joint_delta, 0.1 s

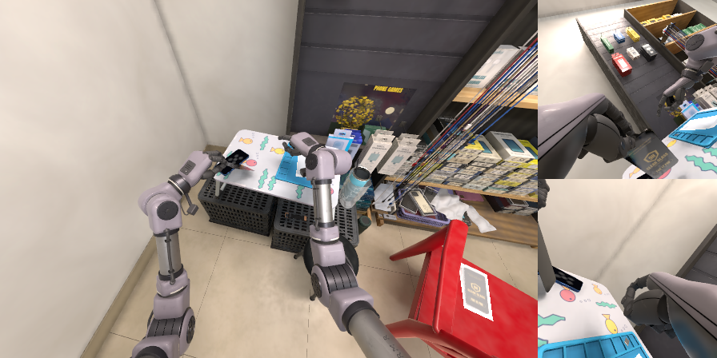R joints 41 -9 84 20 -62 -25, 738 -111 650, 46 25 -85, 75 40 53, 0, tips 33 78 94, 26 110 122, 5 40 64, -11 38 58, -27 36 55. L joints 25 3 111 50 -57 -29, 640 128 698, 60 -51 -62, -49 37 -79, 0, tips 15 -43 123, 21 -52 125, 5 -52 124, -12 -43 56, -28 -40 51. Torso joints 45. Base. Head -3 53. Camera 234 -4 1149, 60 -3 -80, -5 -100 0

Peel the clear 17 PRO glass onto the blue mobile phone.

R500500500499501500500t500500500i500500500m500500501r500500500l500500501 L451535491619603415500t504472486i499517492m500512493r500500500l500500500 B500500500
